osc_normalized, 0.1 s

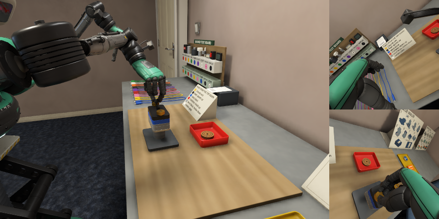R 565 61 955, 0 1 -100, 64 -77 -1, 5, tips 15 37 124, 24 58 126, 7 57 125, -10 40 66, -22 39 59. L 488 325 1068, 0 0 -100, -100 0 0, 96, tips 15 12 123, 21 -106 124, 4 -106 125, -12 -107 122, -28 -104 102. Camera 472 -537 1165, 19 90 -39, 98 -22 -3

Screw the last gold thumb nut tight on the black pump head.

[0.002, -0.002, 0.031, 0.001, 0.002, -0.006, 0.74, 0.000, 0.000, 0.000, 0.000, 0.000, 0.000, 0.000, 0.000, 0.000, 0.000, 0.000, 0.000, 0.000, 0.000, 0.000, 0.000, 0.000, 0.000, 0.000, 0.000, 0.000, -1.00, 0.000, 0.000, 0.000, 0.000, 0.000, 0.000, 0.000, 0.000, 0.000, 0.000, 0.000, 0.000, 0.000, 0.000, 0.000]
